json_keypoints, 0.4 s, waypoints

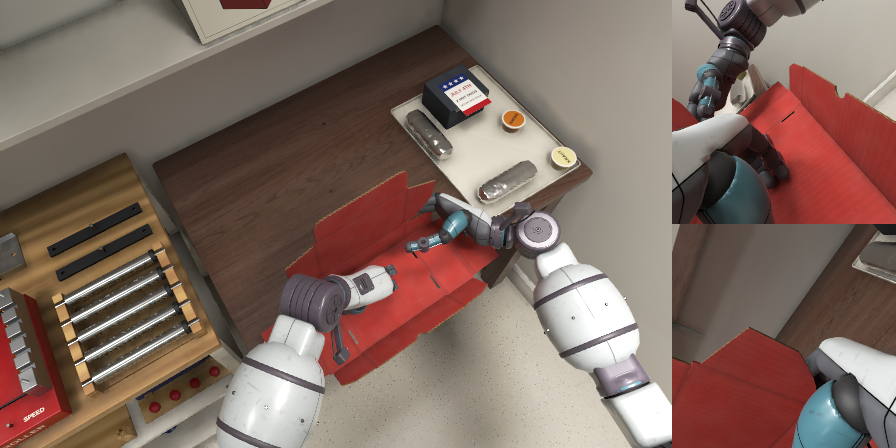R 590 -224 870, 17 98 -6, 94 -18 -28, 62, tips 21 17 153, 30 98 155, 6 100 154. L 544 -97 777, 22 -1 -97, 1 100 -1, 62, tips 21 -17 153, 30 -99 154, 6 -100 154. Base. Camera 263 86 1754, 42 -20 -89, -51 -86 -5
{"right": {"points": [570.0, -342.0, 877.2, 551.9, -216.6, 881.1, 629.0, -231.4, 858.4], "thumb": [21.0, 16.9, 153.2], "index": [29.8, 97.7, 155.0], "middle": [5.7, 100.3, 154.5]}, "left": {"points": [517.0, -95.4, 894.2, 544.3, -55.7, 776.8, 543.3, -138.1, 777.6], "thumb": [20.9, -16.7, 152.6], "index": [30.2, -99.3, 154.4], "middle": [6.2, -99.8, 154.4]}, "base": [0.0, 0.0, 0.000]}

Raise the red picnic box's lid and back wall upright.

{"right": {"points": [582.3, -358.8, 844.0, 549.8, -237.4, 830.6, 629.0, -242.6, 827.1], "thumb": [20.8, 16.4, 153.2], "index": [29.8, 98.1, 154.0], "middle": [5.8, 97.0, 153.9]}, "left": {"points": [520.4, -94.2, 883.8, 548.7, -53.1, 767.1, 547.9, -135.5, 767.1], "thumb": [19.9, -17.0, 153.7], "index": [29.4, -99.7, 154.6], "middle": [6.2, -99.7, 154.5]}, "base": [0.2, 0.0, 0.000]}
